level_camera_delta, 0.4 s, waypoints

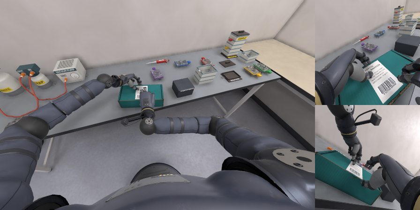R -75 469 396, -7 71 70, -7 -71 70, 44, tips 15 17 124, 24 76 125, 6 76 125, -10 40 66, -21 39 59. L -125 487 508, 50 86 8, -21 21 -95, 24, tips 14 -28 124, 24 -67 125, 6 -67 125, -10 -40 66, -21 -39 59. Base. Camera 585, 0 81 59, 100 0 0

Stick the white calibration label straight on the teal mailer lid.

R525480501500500500499t500500500i500499500m500500500r500501499l500500500 L498506500500500501509t495509500i500500500m500500500r500500500l500500500 B500500500
